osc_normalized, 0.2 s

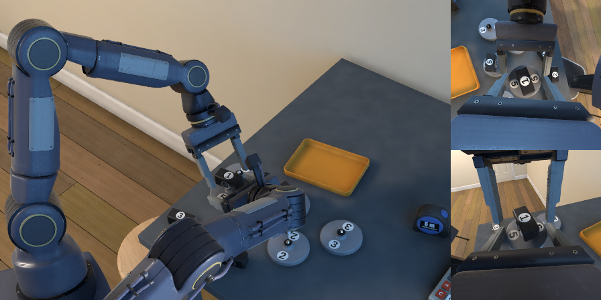R 459 260 968, -37 79 -48, 91 42 0, 89. L 455 265 1012, 18 -47 -87, -93 -36 0, 73. Camera 357 -824 2162, 7 71 -70, 97 -20 -11

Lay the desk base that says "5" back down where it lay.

[0.000, 0.000, 0.000, 0.000, 0.000, 0.000, -0.33, 0.003, 0.001, -0.008, -0.005, -0.001, -0.527, -0.33]
